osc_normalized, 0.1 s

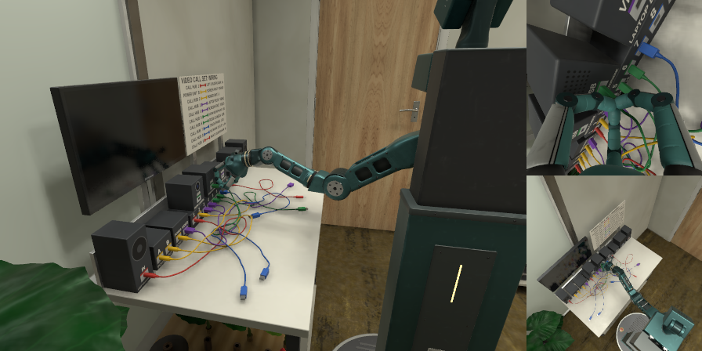R 223 703 92, -4 64 -77, -9 -77 -63, 1, tips 0 -6 134, 9 5 137, -9 5 137. Base. Camera -777 282 535, 91 22 -35, 23 -97 -1

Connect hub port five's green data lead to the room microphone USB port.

[0.000, 0.010, 0.001, 0.000, 0.000, 0.000, 0.94, 0.000, 0.000, 0.000, 0.000, 0.000, 0.000, 0.000, 0.000, 0.000, 0.000, 0.000, 0.000]
